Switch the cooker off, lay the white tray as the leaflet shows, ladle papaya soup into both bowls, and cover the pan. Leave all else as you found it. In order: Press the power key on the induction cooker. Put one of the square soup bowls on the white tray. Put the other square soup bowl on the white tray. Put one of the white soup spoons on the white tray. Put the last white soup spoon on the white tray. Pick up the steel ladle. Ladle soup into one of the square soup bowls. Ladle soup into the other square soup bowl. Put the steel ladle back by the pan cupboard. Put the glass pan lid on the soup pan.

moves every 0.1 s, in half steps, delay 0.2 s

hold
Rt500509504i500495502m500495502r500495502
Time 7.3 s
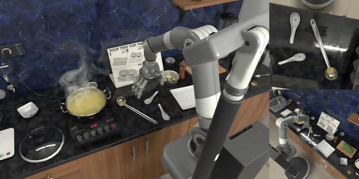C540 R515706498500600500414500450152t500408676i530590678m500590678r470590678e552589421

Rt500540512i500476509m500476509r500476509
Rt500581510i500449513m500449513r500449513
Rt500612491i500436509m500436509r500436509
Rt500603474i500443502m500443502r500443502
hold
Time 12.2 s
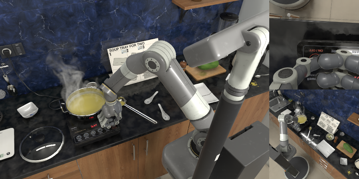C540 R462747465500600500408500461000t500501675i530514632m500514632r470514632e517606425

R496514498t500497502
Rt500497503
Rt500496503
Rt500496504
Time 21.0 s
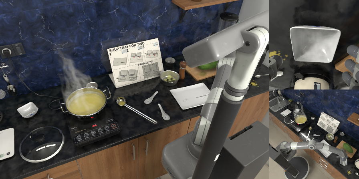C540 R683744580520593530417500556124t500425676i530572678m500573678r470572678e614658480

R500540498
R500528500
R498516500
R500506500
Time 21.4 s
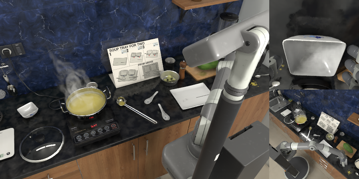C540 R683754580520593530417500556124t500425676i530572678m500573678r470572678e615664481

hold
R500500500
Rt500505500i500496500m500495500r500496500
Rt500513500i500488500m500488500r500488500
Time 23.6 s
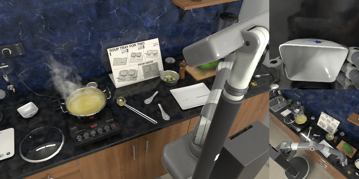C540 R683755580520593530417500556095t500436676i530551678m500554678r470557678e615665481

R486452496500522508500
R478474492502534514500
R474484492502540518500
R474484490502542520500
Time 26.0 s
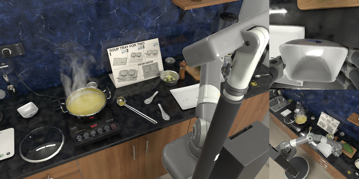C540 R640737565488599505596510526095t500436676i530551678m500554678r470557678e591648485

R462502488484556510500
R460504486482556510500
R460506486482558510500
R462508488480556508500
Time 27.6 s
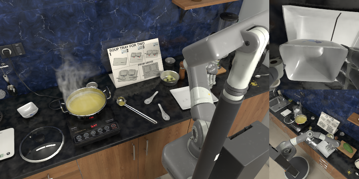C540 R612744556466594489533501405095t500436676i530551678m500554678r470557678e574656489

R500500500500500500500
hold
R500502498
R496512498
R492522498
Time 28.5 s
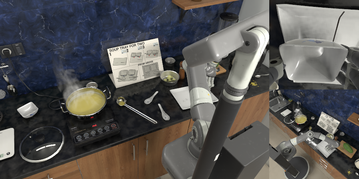C540 R610749555466593488532500405095t500436676i530551678m500554678r470557678e573659490

R498514500
R498508500t500510501i500497500m500493500r500492500
Rt500503500i500499500m500498500r500497500
Rt500499500i500501500m500501500r500501500
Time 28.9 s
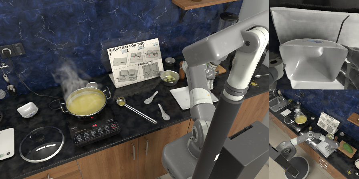C540 R610755555466593488532500405095t500436676i530551678m500554678r470557678e573662491

Rt500498500i500502500m500502500r500502500
Rt500497500i500503500m500503500r500503500
Rt500496500i500505500m500504500r500504500
Rt500488500i500517500m500513500r500512500
Rt500493500i500516500m500513500r500510500
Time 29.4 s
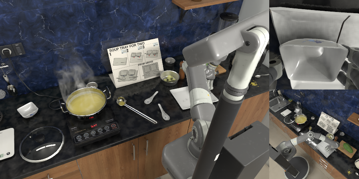C540 R610755555466593489532500405101t500433676i530553678m500557678r470560678e573663491

Rt500497500
hold
Rt500501500
hold
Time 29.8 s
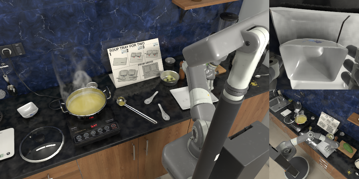C540 R610755555466593489532500405120t500427676i530570678m500570679r470570678e573662491

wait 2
R500492500
R500480500
R502458500
R504440500502498498500t500498500i500503500m500502500r500503500
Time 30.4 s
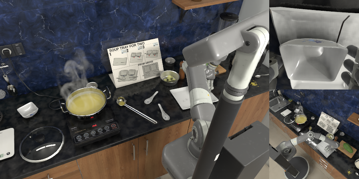C540 R610754555466593489532500405120t500427676i530570678m500570678r470570678e573662491

R516428508512490492500
R528422516520480486500r500502500
R542418524526472478500
R554416530532466474500e476446480
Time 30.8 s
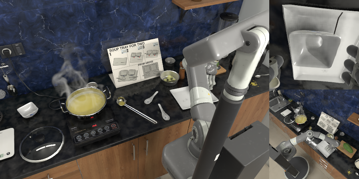C540 R612743556469595492535503406122t500426676i530572679m500572679r470572678e571654489

R560416534532462470500
R564416535532462466500
R566420537530462464500
R568424539528464462500
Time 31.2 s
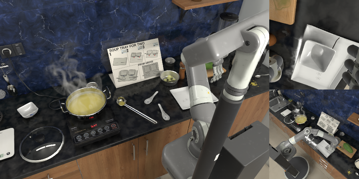C540 R622727562484599506555514418123t500425676i530572679m500572679r470572678e568642485

R570432541524466462500
R566440539520468464500
R554456530516476470500
R538474522512484478500
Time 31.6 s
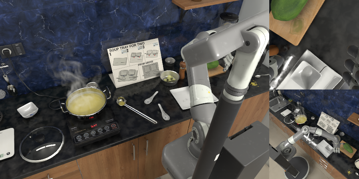C540 R639708572508596528582510443123t500425676i530572679m500572679r470572678e567634480

R520488512506492488500
hold
hold
hold
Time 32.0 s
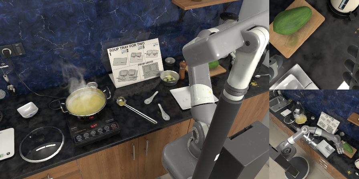C540 R647701577518591537590500456123t500425676i530572679m500572679r470572678e568632479

hold
B500500504
B500500511
B500500520
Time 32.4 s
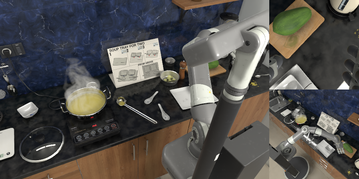C540 R647701577519591537590500455123t500425676i530572679m500572679r470572678e567632479

B500500527
R496500500 B500500535
B500500542
B500500549
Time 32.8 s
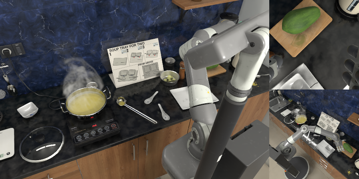C540 R637701581516591538592500460123t500425676i530572679m500572679r470572678e562632479

R498498500 B500500555
B500500560
R498500500 B500500565
B500500570
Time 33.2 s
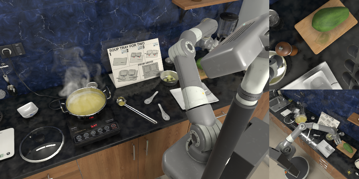C540 R607701587511591540597500474123t500425676i530572679m500572679r470572678e548632475

R498500500 B500500574
B500500577
B500500580
B500500581
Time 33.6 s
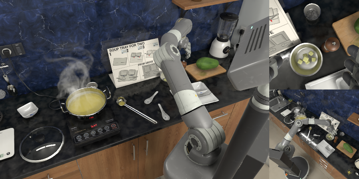C540 R563701588502591542600500495123t500425676i530572679m500572679r470572678e529632466

B500500582
B500500582
B500500582
B500500580
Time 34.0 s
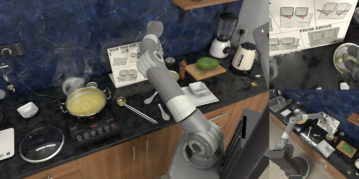C540 R513701578492591541598500520123t500425676i530572679m500572679r470572678e510632451

B500500578
B500500575
B500500571
B500500566
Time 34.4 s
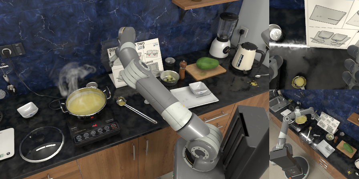C540 R467701555482591538590500543123t500425676i530572679m500572679r470572678e495632432

B500500561
B500500555
B500500549
R502500502 B500500543
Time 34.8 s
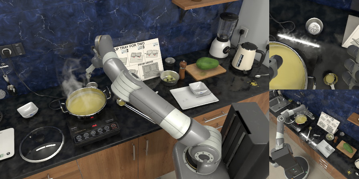C540 R437701532476591534581500559123t500425676i530572679m500572679r470572678e487632413

B500500536
B500500529
B500500521
R502498502 B500500512
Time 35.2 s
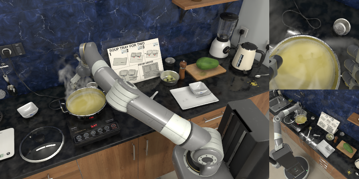C540 R416701508471591530571500571123t500425676i530572679m500572679r470572678e483632401

R504498504 B501500505
B506500501
R500502500 B515500500
B527500499
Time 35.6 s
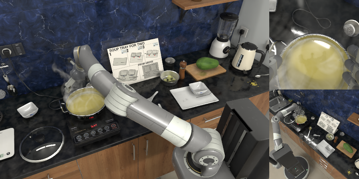C540 R411701501469591528567500574123t500425676i530572679m500572679r470572678e483632397

B538500499
B546500500
B553500500
B560500500
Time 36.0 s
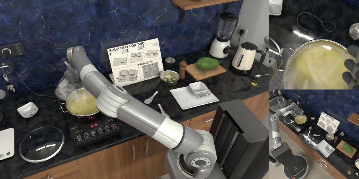C540 R400701498469591528567500574124t500425676i530572679m500572679r470572678e472632394

B564500500
B566500500
B565500500
B563500500
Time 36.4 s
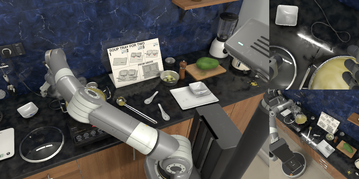C540 R375701492469591528567500574124t500425676i530572679m500572679r470572678e447632388

B559500500
B553500500
B546500501
B537500501
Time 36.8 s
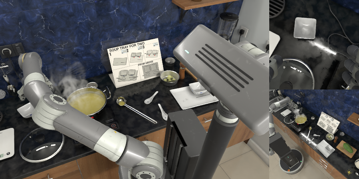C540 R348701485469591528567500574124t500425676i530572679m500572679r470572678e421632381

B526500500
B514500500
hold
hold
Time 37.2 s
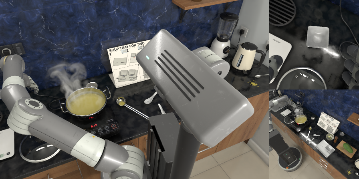C540 R332701480469591528567500574124t500425676i530572679m500572679r470572678e404632377

R502498500
hold
hold
hold
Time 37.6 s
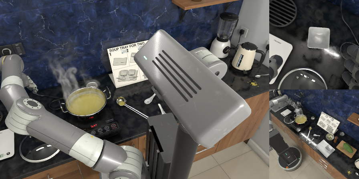C540 R331701480469591528567500574124t500425676i530572679m500572679r470572678e403632376

R492518514
R482540528
R474566544502502502500
R470580550
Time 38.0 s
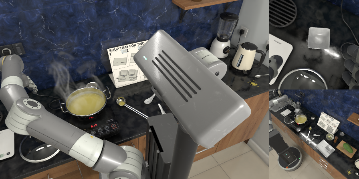C540 R330702481469591528567500574124t500425676i530572679m500572679r470572678e403633378

R470588550502502504500
R470592550502502504500
R472592548504502504500
R474588544504502504500
